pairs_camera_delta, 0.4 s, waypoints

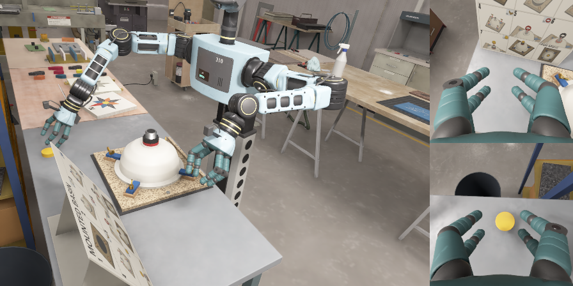R -624 -17 1149, -55 83 5, -60 -44 67, 61, tips 19 -39 131, 19 38 131, -19 38 131, -19 -39 131. L -39 87 803, -52 85 -2, -72 -43 55, 38, tips 18 27 131, 19 -27 131, -19 -27 131, -19 27 130. Base. Camera 712, 13 -86 -50

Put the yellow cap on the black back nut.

R: position x=-15 y=+10 z=+6 rotation rx=+0.1 ry=-4.5 rz=+1.2 grip=-1 index index_x=+0 index_y=+0 index_z=+0 middle middle_x=+0 middle_y=+0 middle_z=+0 ring ring_x=+0 ring_y=+0 ring_z=+0 | L: position x=+0 y=+0 z=+0 rotation rx=+0.0 ry=+0.0 rz=+0.0 grip=-1 thumb thumb_x=+0 thumb_y=+0 thumb_z=+0 index index_x=+0 index_y=+0 index_z=+0 middle middle_x=+0 middle_y=+0 middle_z=+0 ring ring_x=+0 ring_y=+0 ring_z=+0 | base forward=+0 left=+0 turn_left=+0.0
